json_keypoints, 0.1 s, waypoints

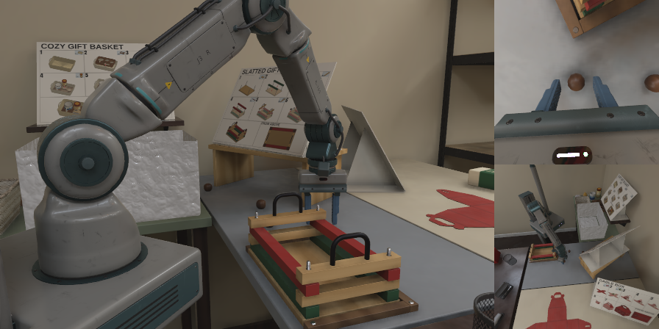R 569 -201 26, 0 -1 -100, -42 91 0, 52. Base. Camera -311 -479 350, 86 47 -20, 48 -88 -2
{"arm": {"points": [569.1, -199.9, 146.1, 584.1, -233.2, 26.2, 553.8, -168.0, 25.9]}, "base": [0.0, 0.0, 0.000]}

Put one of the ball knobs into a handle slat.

{"arm": {"points": [568.9, -201.1, 134.3, 584.1, -233.9, 14.5, 553.5, -169.8, 14.1]}}
